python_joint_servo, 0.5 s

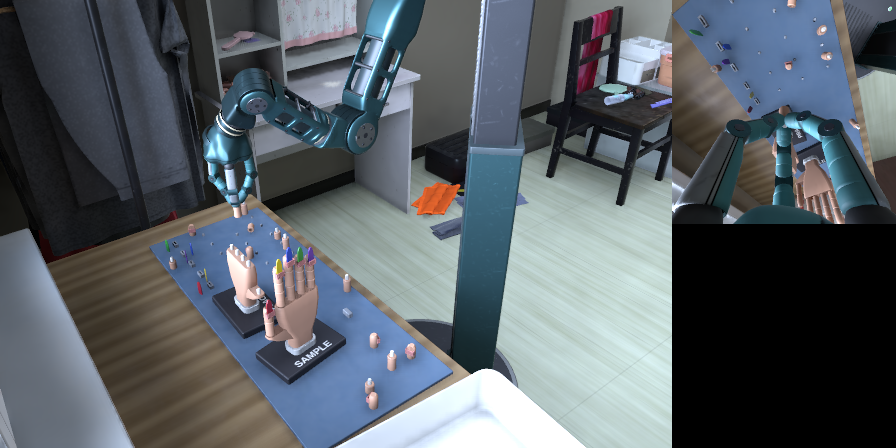R joints -51 22 108 -36 -104 -136, 393 282 191, 0 0 -100, -98 18 0, 3, tips 0 -8 152, 9 5 152, -10 5 152. Torso joints 753. Base. Camera -41 1267 783, 19 -82 -53, -98 -20 -4
arm.servo_j([-0.882, 0.376, 1.883, -0.620, -1.815, -2.374])
arm.gripper.move(0.003)
arm.move_thumb(0.000, -0.008, 0.152)
arm.move_index(0.009, 0.005, 0.152)
arm.move_middle(-0.010, 0.005, 0.152)
torso.move(0.753)
base.move(0.000, 0.000, 0.000)

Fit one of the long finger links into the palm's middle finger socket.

arm.servo_j([-1.096, 0.539, 1.688, -0.601, -1.782, -2.370])
arm.gripper.move(0.000)
arm.move_thumb(0.000, 0.000, 0.148)
arm.move_index(-0.001, -0.001, 0.146)
arm.move_middle(0.002, -0.001, 0.146)
